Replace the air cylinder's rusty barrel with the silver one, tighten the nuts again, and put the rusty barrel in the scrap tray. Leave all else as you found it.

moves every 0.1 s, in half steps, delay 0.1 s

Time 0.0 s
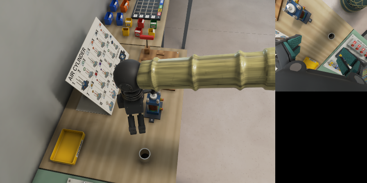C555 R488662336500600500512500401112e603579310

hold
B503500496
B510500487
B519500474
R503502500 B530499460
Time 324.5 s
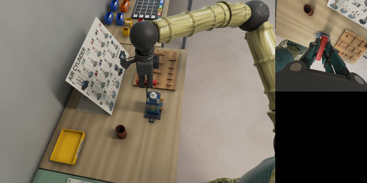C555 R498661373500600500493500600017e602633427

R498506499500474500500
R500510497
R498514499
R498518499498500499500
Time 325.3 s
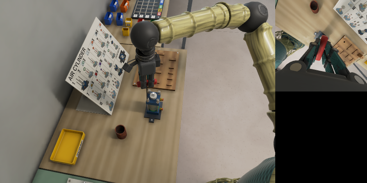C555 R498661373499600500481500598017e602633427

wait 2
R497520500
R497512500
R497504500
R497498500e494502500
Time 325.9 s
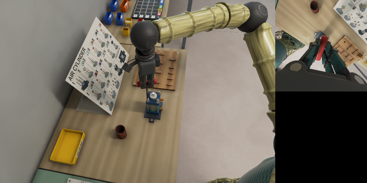C555 R498661373500600499481500598017e602633427

R500494500
hold
R501496498
hold
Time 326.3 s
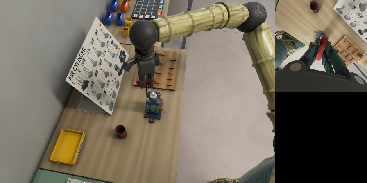C555 R498661373500600499481500598017e602633427

R498498499
hold
hold
R501502498
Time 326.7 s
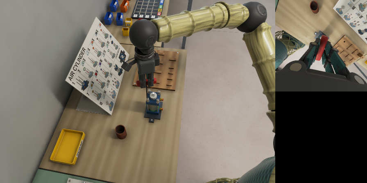C555 R498660373500600500481500598017e602633427

R503504500
R503506500
R501508498
R500508497
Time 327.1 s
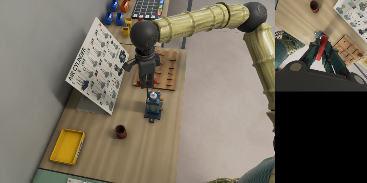C555 R498662374500600500482500598017e602634427

R498508499
hold
hold
R498504499500500500510
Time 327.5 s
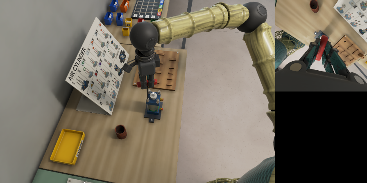C555 R498662374500600500481500598017e602634427

hold
hold
hold
hold
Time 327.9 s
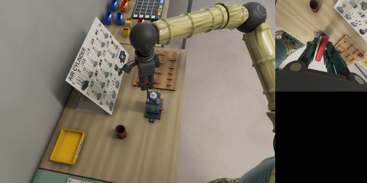C555 R498663373500600500481500598027e602634427

R501500498500500500490
hold
hold
R498498499
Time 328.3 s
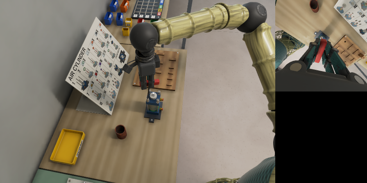C555 R498663373500600500481500598018e602634427

hold
hold
hold
R500504500
R500508500
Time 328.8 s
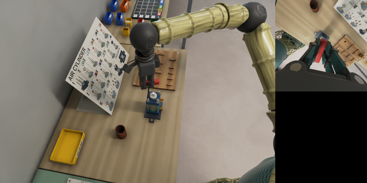C555 R498663373500600500481500598018e602634427

R501510498
R498512499
R498512499
R498512499
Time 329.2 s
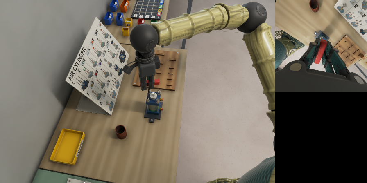C555 R498665373501600500481500598018e602634428

R500508500
hold
hold
hold
hold
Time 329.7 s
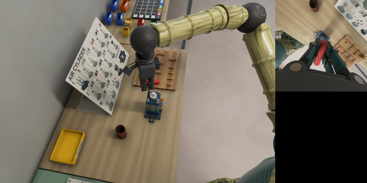C555 R498666373501600500481500598018e602635428

hold
R498500499500500500491
R498500499500500500491
R498500499502500501491
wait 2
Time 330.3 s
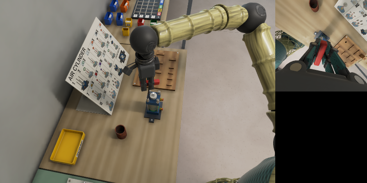C555 R498666373501600500481500598016e602635428

R500500500499500502500
hold
hold
hold
